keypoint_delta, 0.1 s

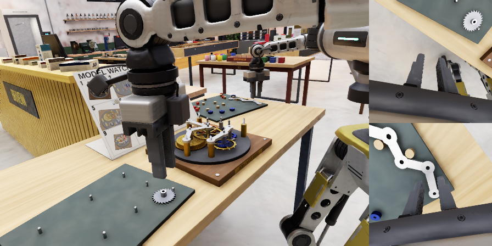R 322 315 1134, 0 100 0, 98 0 22, 24. L -47 196 334, 0 100 0, 39 0 92, 22. Base. Camera 363, -3 36 93, 100 7 0

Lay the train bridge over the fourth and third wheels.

R500518500499500501499500501 L500500500500500500500500500 B500500500
